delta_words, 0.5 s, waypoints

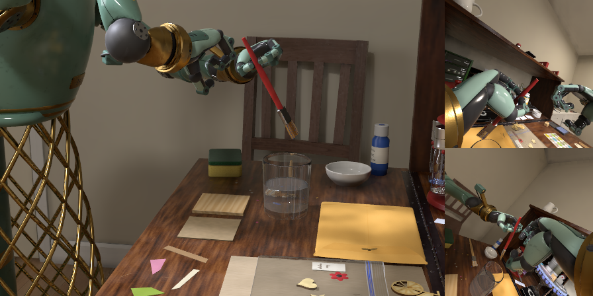R -2 163 986, 39 76 51, 58 -64 51, 17, tips 13 19 90, 14 60 91, 5 37 62. L 56 153 1041, -13 14 -98, -87 46 18, 0, tips 15 -28 90, 16 -45 92, 6 -37 53. Camera 397, 0 27 96, 100 0 0

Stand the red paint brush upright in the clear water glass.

R right 0 open 1t500500500i500500500m500500500 L right 40 up 5 near 29 tipnear 2 ccw 10 tipleft 25 close 1t501494498i501505497m500500500
